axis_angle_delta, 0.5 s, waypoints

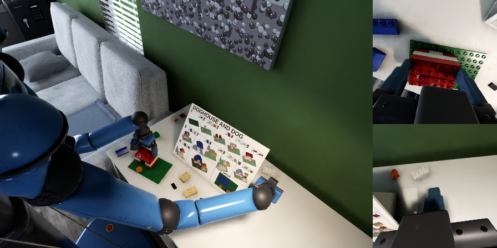R 696 -428 137, 76 9 -64, 11 -99 0, 0. L 418 104 76, 1 0 -100, 33 -95 1, 89. Base. Camera 126 -548 978, 45 53 -72, 76 -65 0

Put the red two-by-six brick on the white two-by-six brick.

right position: 0.2 0.0 -0.2; rotation: -0.15 0.99 -0.02 0.2; gripper: 0.1
left position: -0.1 0.0 -0.7; rotation: -0.21 0.93 -0.31 0.8; gripper: 7.9
base: 0.0 0.0 0.0
